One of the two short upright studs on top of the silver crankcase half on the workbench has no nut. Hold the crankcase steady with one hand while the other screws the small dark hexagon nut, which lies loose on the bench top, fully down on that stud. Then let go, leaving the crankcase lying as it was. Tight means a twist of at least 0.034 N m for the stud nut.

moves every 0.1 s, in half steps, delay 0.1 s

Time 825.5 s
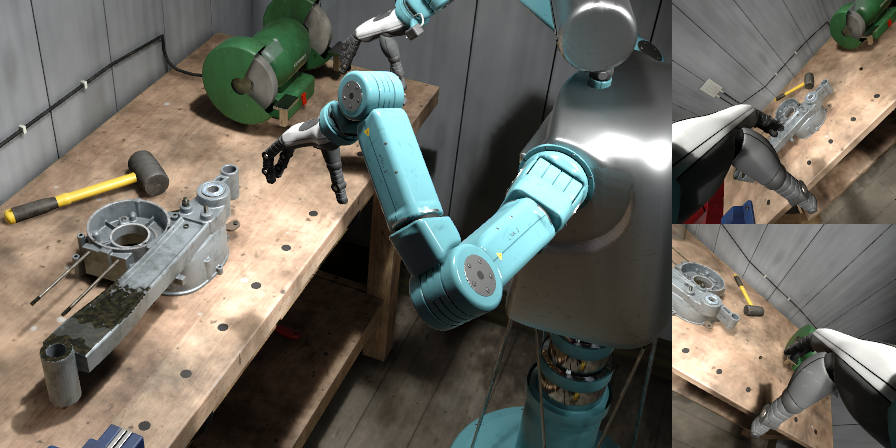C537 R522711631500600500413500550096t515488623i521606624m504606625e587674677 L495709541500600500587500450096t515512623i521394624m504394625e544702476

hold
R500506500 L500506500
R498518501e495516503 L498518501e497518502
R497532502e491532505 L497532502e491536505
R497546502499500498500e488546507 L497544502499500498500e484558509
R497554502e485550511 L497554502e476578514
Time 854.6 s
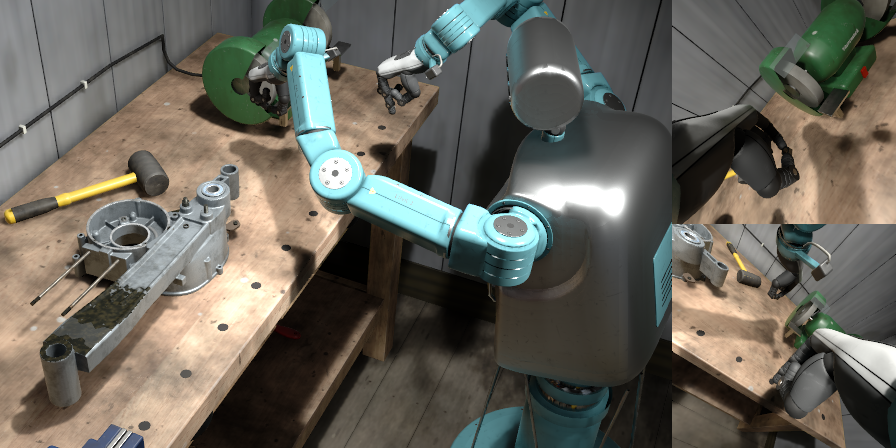C537 R533741652499600500412499548000t521544580i517547624m506543574e595703701 L471744653500600500578500438003t518467606i518442608m506455564e507732577

R448500472502486512500 L466480402500474500500
R426502462502484515500 L465502398499472498500
R411502456503480517500 L465510398497472499500
R405502455504480519500 L465510398498472501500
R405502453503478521500 L465510398500472500500
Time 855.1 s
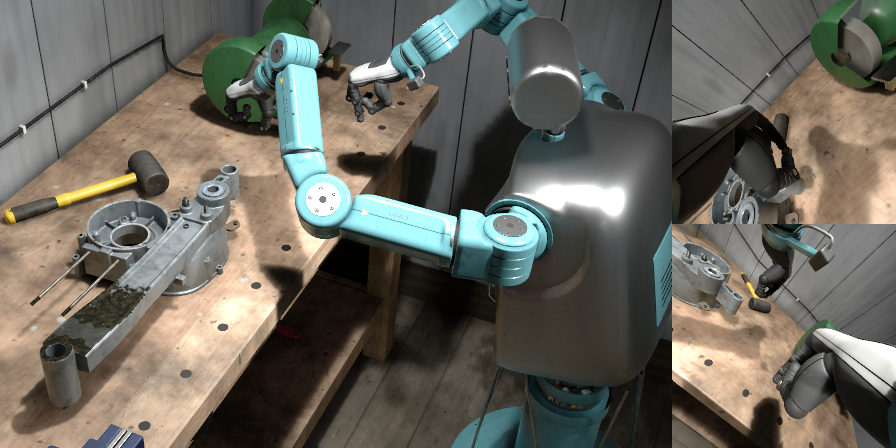C537 R513741642486599501407486534000t521544580i517547624m506543574e585705694 L463743626499600500592501460003t518467606i518442608m506455564e501736558

R403502454504476523500 L464510399499474498500e491510427
R403502454504476523500 L464510399497476499500e495508427
R404502451504476523500 L465508398497476499500e499510429
R404502451502476524500 L466510400499478498500e501512433
R403504454502476524500 L468510406500482500500e505510435
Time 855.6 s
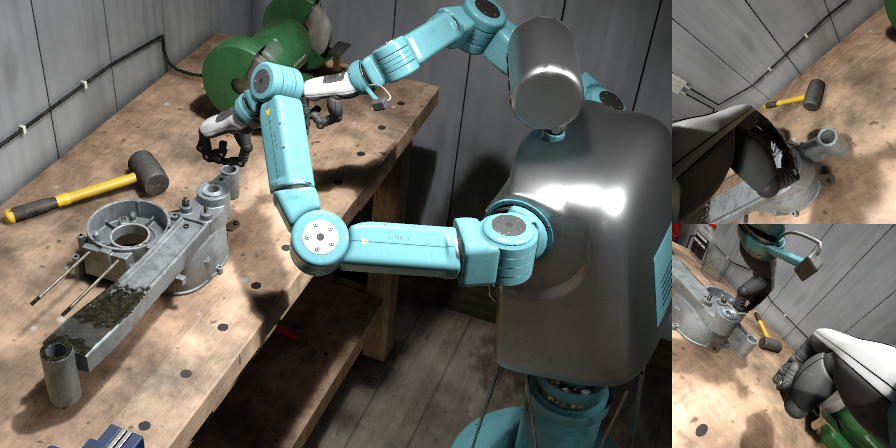C537 R487741629467594499406467513000t521544580i517547624m506543574e573712683 L454746599500600500598500482003t518467606i518442608m506455564e500739538

R404506456504476523500 L474508421500486500500
R405510455504478523500 L478504437500490500500
R405518455503478521500 L484504456498494501500
R410522459502480520500 L489504472
R426524466501482518500 L497502486
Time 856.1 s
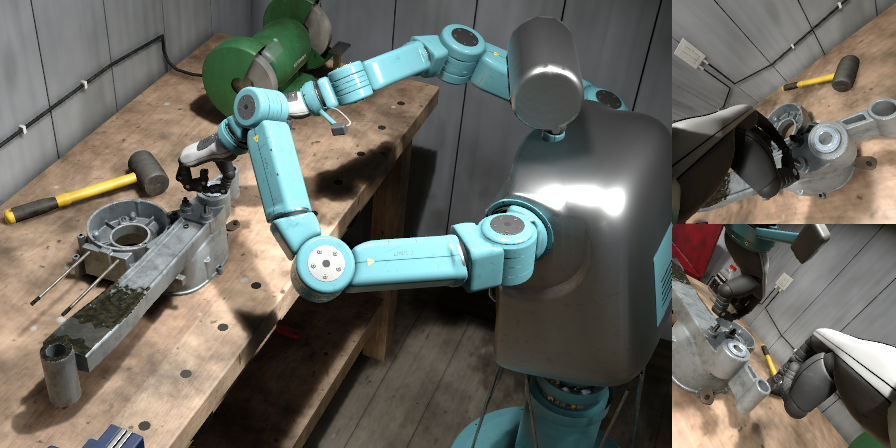C537 R462745616451587493413450493000t521544580i517547624m506543574e564722667 L448747583499600500599501490003t518467606i518442608m506455564e501741528

R441524473502484515500 L500500496
R460520481502488512500
R475514489500494509500
R488506495
R496502500
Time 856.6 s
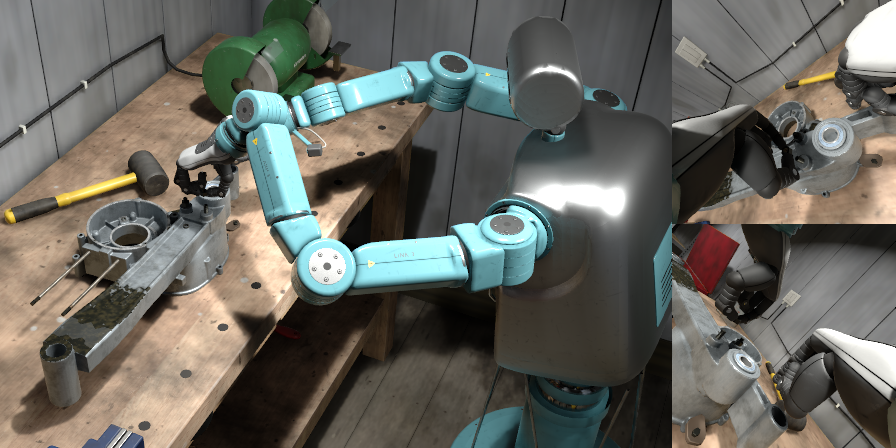C537 R452749611444582489419443485000t521544580i517547624m506543574e561728658 L448747583499600499599501490003t518467606i518442608m506455564e501741527

hold
hold
R500506500500498500500
R497516499
R497524499 Lt499498499i501504498
R500526500
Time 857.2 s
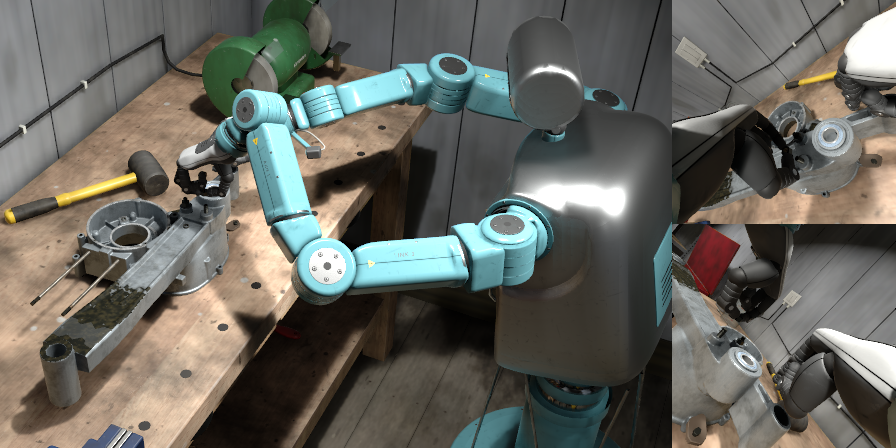C537 R451751612444582489419443484000t521544580i517547624m506543574e560730658 L448747583499600499599501490003t518467606i518442608m506455564e501741527

R500524500
R500520500501500502500
R500518500
R501516502
R498518501
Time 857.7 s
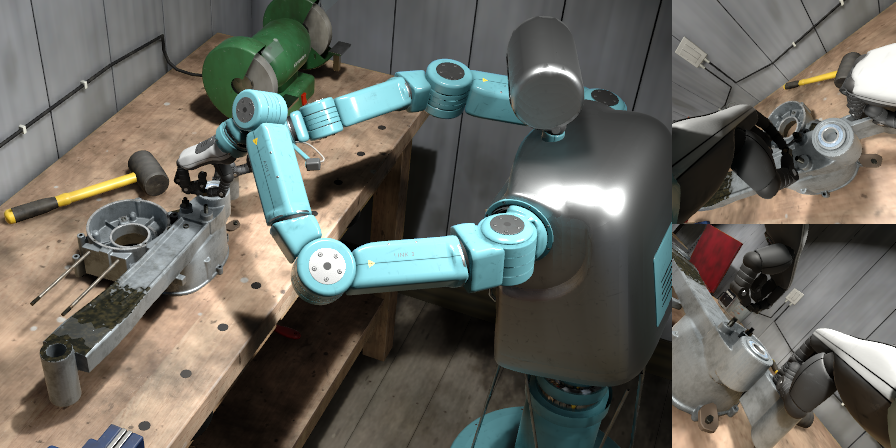C537 R451756611443581489420442484000t521544580i517548625m506543574e560733659 L448747583499600499599501490003t517467606i519442608m506455564e501741527

R498518501
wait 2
Ri501497499
Ri501496499
hold
Ri500495498
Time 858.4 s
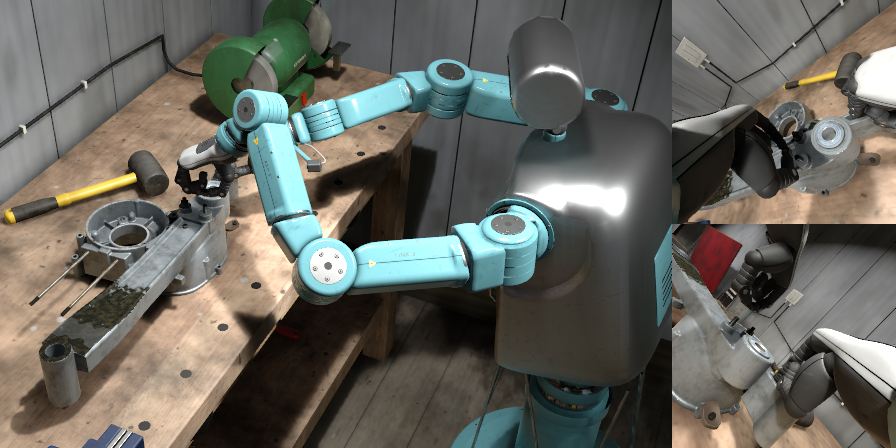C537 R452756612443581489420442484000t521544580i517551625m506543574e560733660 L449747583499600499599501490003t517467606i519442608m506455564e501741527

Ri501494498
Ri501493498
Ri501494498
R497516499i501492498
Ri501491497
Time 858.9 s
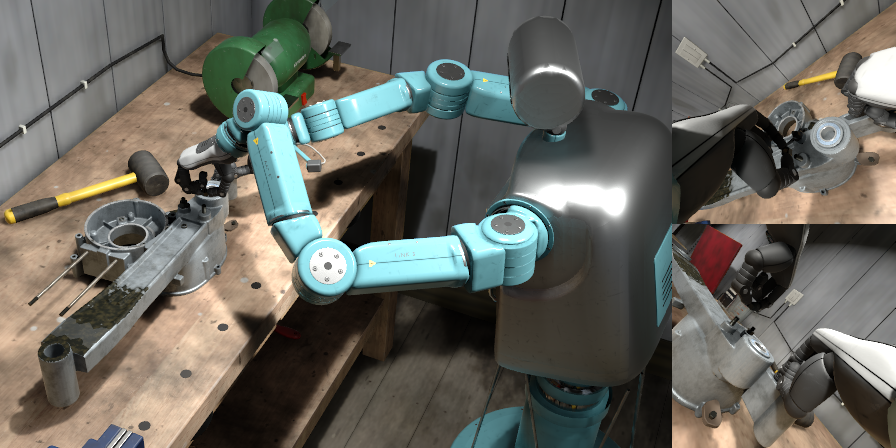C537 R452756611443581489420441484000t521544580i517551626m506543574e560733659 L449747583499600499599501490003t517467606i519442608m506455564e501741527

Ri501491497 L497506499
L495516498
Ri502489496 L492522498
Ri502488496 L493524499
Ri502487495 L496520500
